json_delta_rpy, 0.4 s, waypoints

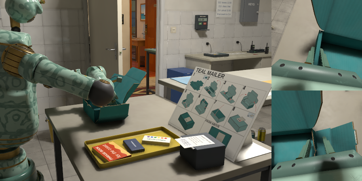R 501 -131 57, 47 5 -88, 8 -100 -1, 40. L 508 102 29, 64 -3 -77, -6 -100 -1, 16. Base. Camera 13 -1315 478, 44 87 -25, 89 -45 0

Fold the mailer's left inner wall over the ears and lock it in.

{"right": {"position": {"x": -14.9, "y": -29.2, "z": 65.2}, "rotation": {"roll": 9.6, "pitch": 10.3, "yaw": -1.0}}, "left": {"position": {"x": -0.2, "y": 0.5, "z": -2.1}, "rotation": {"roll": -0.3, "pitch": -0.2, "yaw": -0.1}, "grip": 0.07}}
